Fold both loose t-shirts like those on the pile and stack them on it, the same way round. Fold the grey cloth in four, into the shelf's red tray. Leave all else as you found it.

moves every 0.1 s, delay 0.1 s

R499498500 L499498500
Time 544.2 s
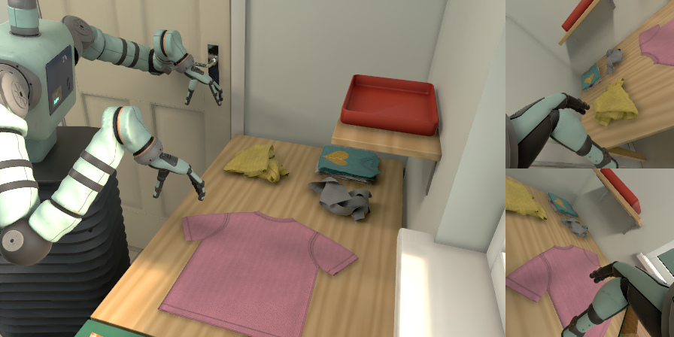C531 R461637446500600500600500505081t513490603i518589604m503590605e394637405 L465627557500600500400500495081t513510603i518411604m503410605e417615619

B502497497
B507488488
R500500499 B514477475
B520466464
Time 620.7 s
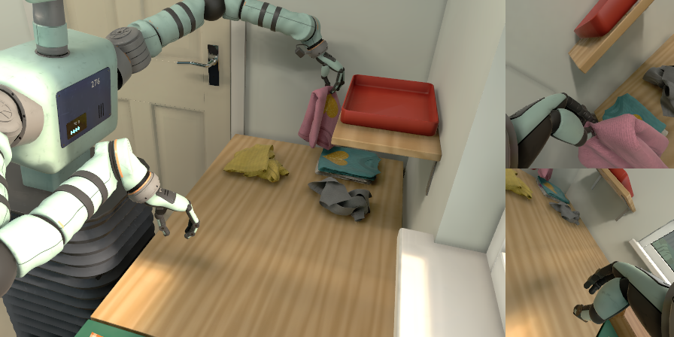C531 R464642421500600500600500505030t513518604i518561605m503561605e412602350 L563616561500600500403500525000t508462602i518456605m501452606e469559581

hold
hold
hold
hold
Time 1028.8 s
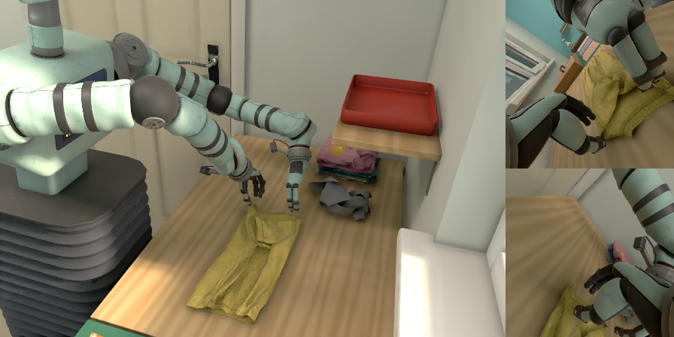C531 R504666486516599494551497586031t512518604i518561605m503561605e456572424 L532666480511599488519510598030t512482605i518439606m503439606e476622552

Re502526476
R498499500500499500500e499533473
R498499500e497539475
R498499499e493543478
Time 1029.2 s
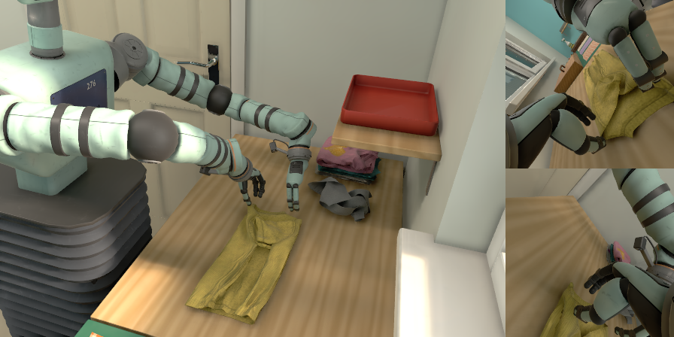C531 R504666485516599494550497586031t512518604i518561605m503561605e457583413 L532666480511599488518510598030t512482605i518439606m503439606e476622552

R500501505499497500500e493537493 L500501499500503499500t501501500m500499500
R504504518498491500500e497521519 L504505498501509499500
R504505522498490500500e500509528 L505506498501511499500
R502502513499494500500 L502503500
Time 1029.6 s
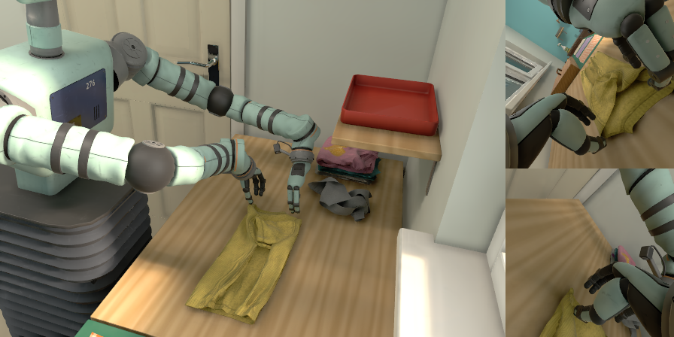C531 R505667490515599493543500590031t512518604i518561605m503561605e455597411 L533668480510599488527509596031t513483605i518439606m503439606e478622549

R499499503
hold
hold
hold
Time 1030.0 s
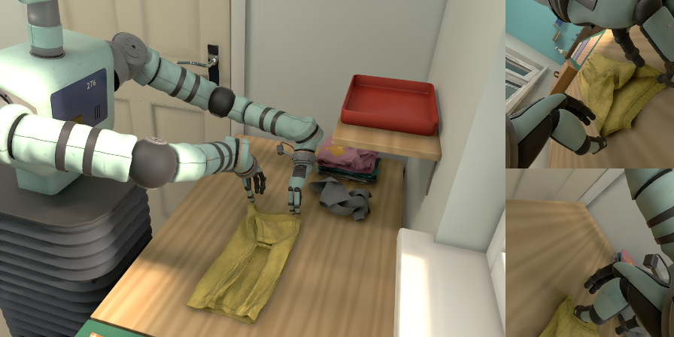C531 R506668492516599493540500592031t512518604i518561605m503561605e455598415 L534669480511599487530509595032t513483605i518439606m503438606e478622547

hold
R498499499
hold
hold
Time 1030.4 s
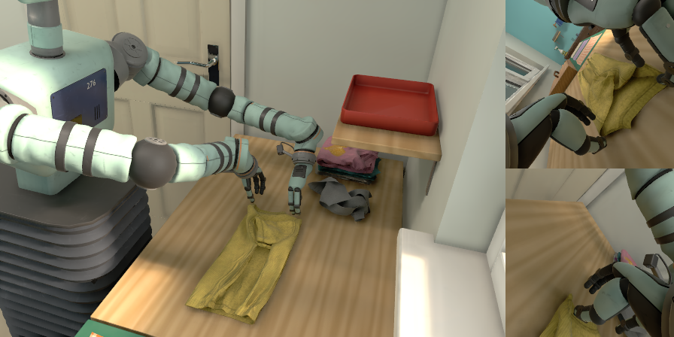C531 R506668492516599493540500592031t512518604i518561605m503561605e455598415 L534669480511599487530509595032t513483605i518439606m503438606e478622547

R497503497499500500500 L499502497
R496508496498500500500 L499507495
R496509496498500501500 L499510494
R496509496498500501500 L499510494
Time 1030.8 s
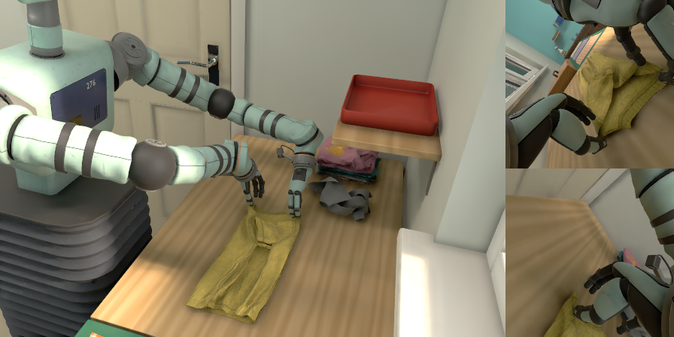C531 R505671491515598491540502592031t512518604i518561605m503561605e455599415 L534671479510599487530509595032t513483605i518439606m503438606e478622545

R497509498 L499508496
R497508499 L498506498
R497508499 L498506500
R498507499 L499505500
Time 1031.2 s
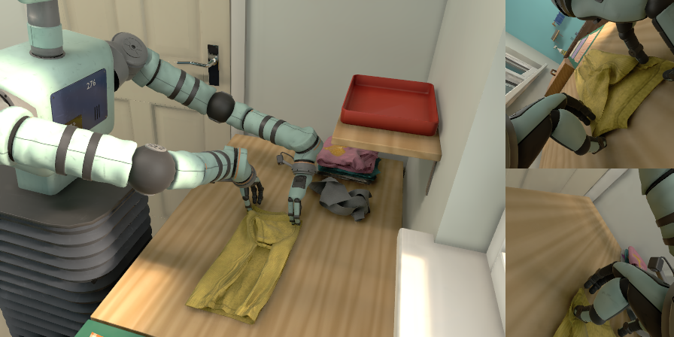C531 R504675490514598490540504592031t512518604i518561605m503561605e454602416 L534676477510599487530509595032t513483605i518439606m503438606e478624543

R499504500 L499502500
hold
Rt501499501
Rt501502501i500499501m500498501 Lt500499500i500502500m500501500
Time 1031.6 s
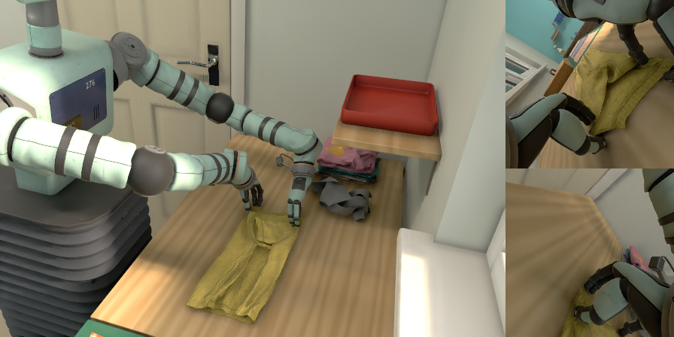C531 R504677491515598490540504592031t511517604i518561605m503561605e454603417 L534677477511599487530509595032t513483605i518439606m503438606e478624542

Rt502504500i500498500m500499500 L499500499t500495499i500505499m500502499
Rt502513498i500493499m500496499 Lt501491498i500507498m500504499
Rt501502500i500499500m500499500 Lt501488498i500508498m500504499
Lt500501500i500499500m500500501
Rt501500501i500501501m500499501 Lt499503501i500499501m500501501
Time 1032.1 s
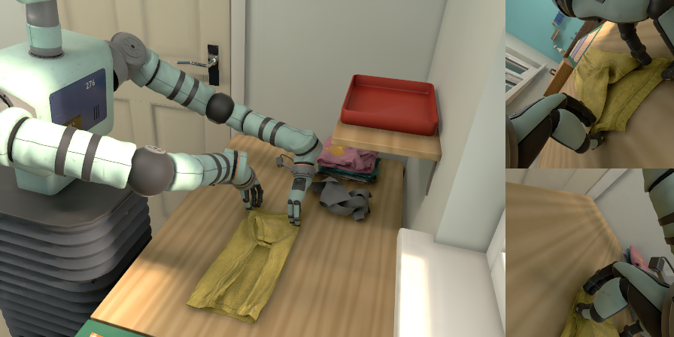C531 R504677490515598490540504592023t512522604i518557605m503559605e454603417 L534677477511599487530509595018t514474603i518445604m503442605e478625542

Rt502504499i500497499m500498499 Lt500499500i500501500m500501500
Rt502511497i500492498m500496498 Lt501489497i500507498m500504498
Rt502515496i500490497m500495498 Lt501484496i500510498m500506498
Lt501486496i500510498
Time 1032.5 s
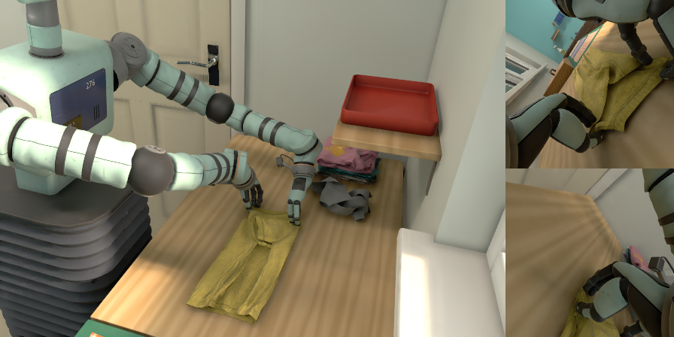C531 R504677490515598490540504592016t512526603i518553604m503556604e454603417 L534677477511599487530509595014t514472602i518446604m503444604e478625542

R498500499t503514496i500492498m500496499 L499499500t501488496i499509498m501505499
Rt502511496i500493498m500496499 Lt501491497i499508498m501504500
Rt502510497i499493498m500496500 Li499508497m500504499
Rt502510496i499491497m500496499 Lt501490496i500509497m500504499
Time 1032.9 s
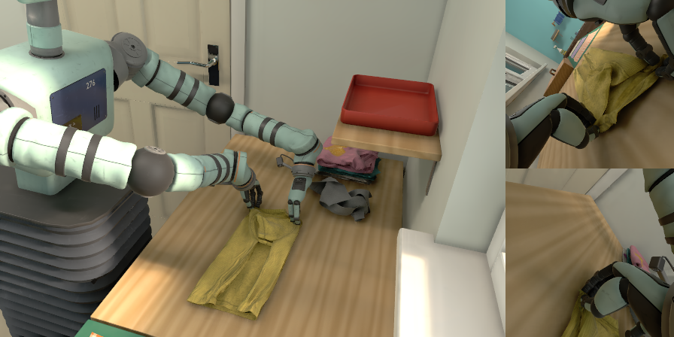C531 R504677490515598490540504592002t513535601i518549603m503551603e454603417 L534677477511599487530509595002t514465601i517451604m504449604e478625542

Lt501489496i500510497m500505499
Rt502511496i500490497m501496499
Lt501488495m500505499
Ri500489496 L499500499t501487495i500511496m500505499
Rt502512495m500496499 Li500512495m500505498
R499500499i499488496 Lm500505498
Lt501486494m500506498
Rt502513495m500495499
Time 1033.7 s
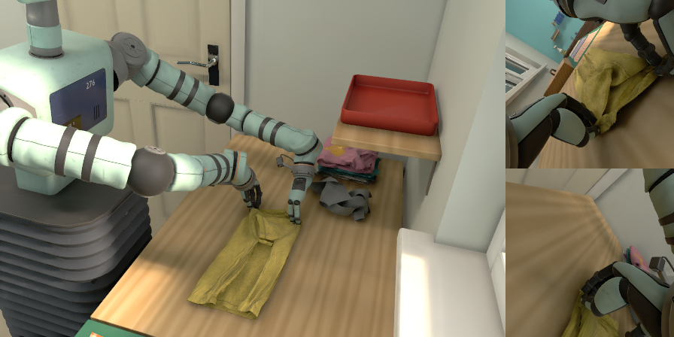C531 R504677490515598490540503592000t513536602i518548604m504549604e454603417 L534677477511599487530509595000t515464602i518451604m503451604e478625541

hold
Rt502514494i499488495
Rm500495498
Ri498487495
hold
Rt502515494
hold
Rm500495498
R499499498i501486494 L499499500
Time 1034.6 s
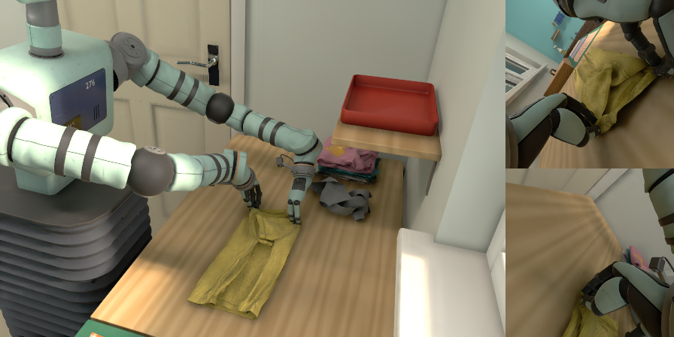C531 R504677490515598490540503592000t511536602i516548605m503547604e454603417 L534677477511599487530509595000t515465602i519452604m503452604e478625541

R499495499499500499500 L499494500500501500500
R499490499t503516493 L499490500499501500500
R498487499499500499500t502514494 L498487500498500500500i498513495
R498486500498500499500t502507497i497491496m500499500 L498486500
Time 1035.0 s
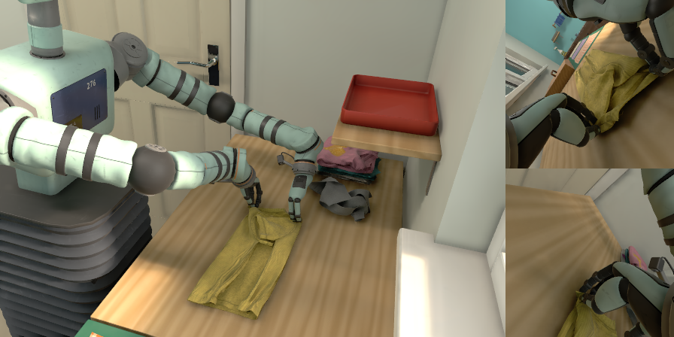C531 R504675490515598489540504592000t511539601i521547605m503544603e454602416 L534674477510598486530510595000t515464602i519451605m503453604e478624542

R498487500499500499500t502501500i497494498m500501501 L498487500499500501500
R498485498 L498485498499500501500t501485494
R496479494501501499500 L497480494500499499500
R494474489503501499500i498494498 L495475489501499497500m501505498
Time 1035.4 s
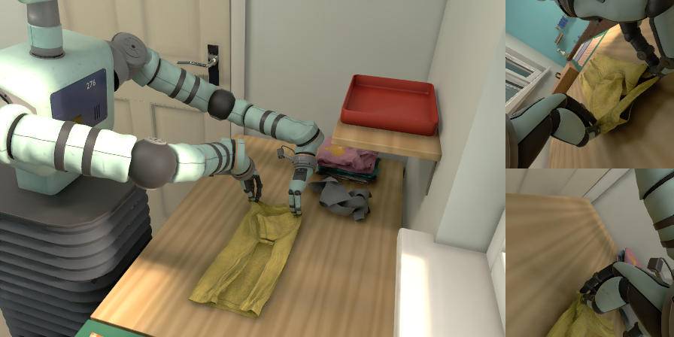C531 R504669490517598488540505592000t510538602i519546605m503545604e455598414 L534668477510598485530512595000t514464602i517451605m503453604e479623544

R493473485503500499500t503504499i498493498m501499500e501482476 L493473486502499497500i500514495
R492474483503500499500t504507498i498491497m501498499e500482475 L492475485503499498500t501485493
R491476481504501499500t504509497i499490496m500497499 L491477483502499498500
R490478479504501499500t505512495i499488495m500496498 L491478480502499497500t500484493i498514494m500506498
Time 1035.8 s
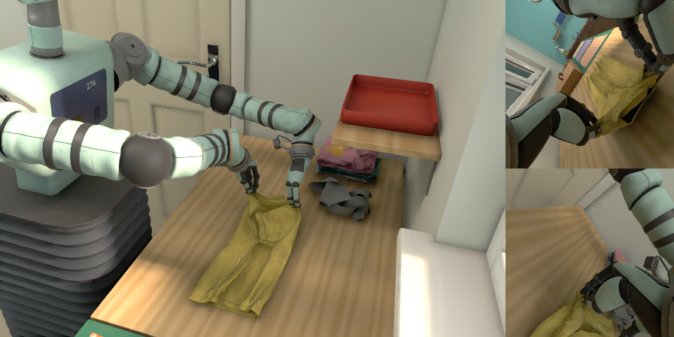C531 R502657483519598493541499591000t510538602i517546605m504545604e456590404 L531658471514598489529507596000t515464603i519452605m504453604e480619546

R490479478503500499500t505514494i499487494m500496498 L491480479502499497500
R489481476503500500500t505515493i499486494m500495498 L489482478502499497500i498515494
R488484475503500500500i499486493 L488483476502499497500i500515494
R488486474503501499500t505515493 L488485475502500498500
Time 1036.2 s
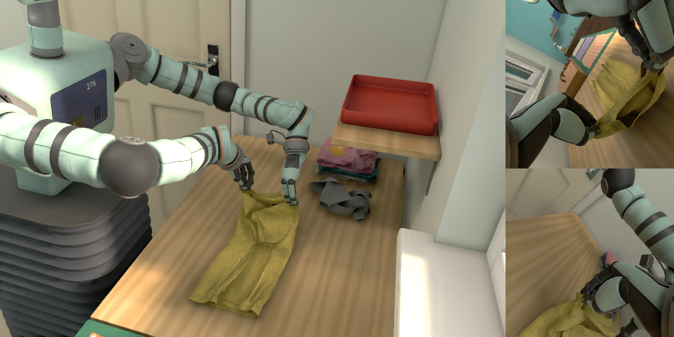C531 R498649473520598498541494591000t510538602i518546605m503544604e453585390 L528650461519598492527503596000t514465603i516451605m504454605e483616543

R488488473503501499500i499485493 L489488474502500498500t502483492m500506497
R487490472504500500500i502486494 L488490473502499497500
R487492471504500500500t505515493 L487492473502499497500
R487495471503501499500m501496498 L487494472502499497500
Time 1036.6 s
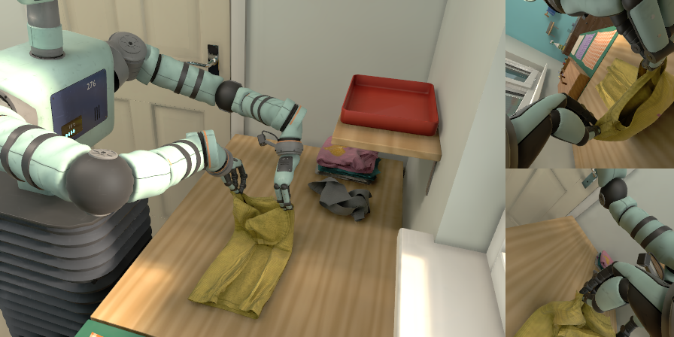C531 R493644461521598503542488590000t511540602i518543605m503543604e447583376 L523645449523597496526498596000t514465603i517452605m503454605e485613536

R487498471503501499500 L488496473502499497500
R487499471503500499500t504508497i500492497m501498499 L488498473502500497500
R487501472503500499500t503503499i500495498m500500499 L488501473502500497500
R488504472503500500500 L488503473502499497500
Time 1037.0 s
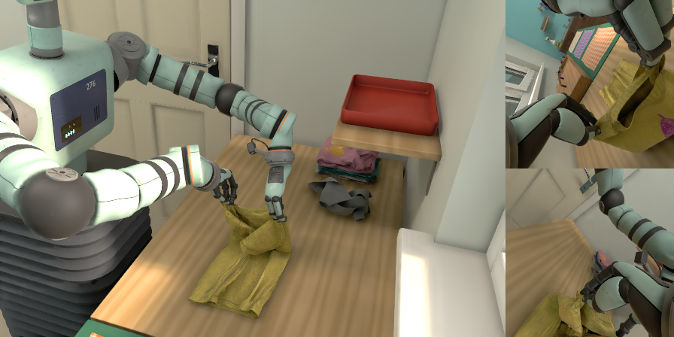C531 R488644448523597508543483589000t510539602i518544605m503544604e437583363 L518645437527596499525494596000t514465603i517452605m503454605e487611527

R488506473503500500500 L488505474502499497500
R488508474503501499500 L488507476502499497500
R488510476503501499500m501498500 L489509477502499497500
R489512477503500499500 L489511478502500497500
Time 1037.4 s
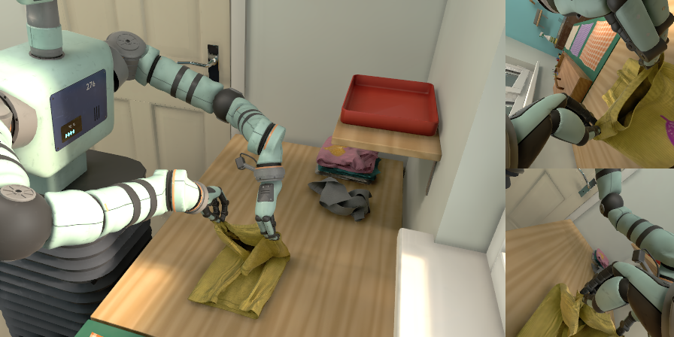C531 R483647435525596512543478587000t510539602i518544605m503545604e426583354 L514648425531595503523489597000t514465603i517452605m503455605e486611516

R490514478503500499500e486497492 L490512479502500497500
R491515480503501499500e490495494 L491514481502499497500
R491517483503501499500 L491516484502499497500
R492519485503500499500 L492518486502500497500
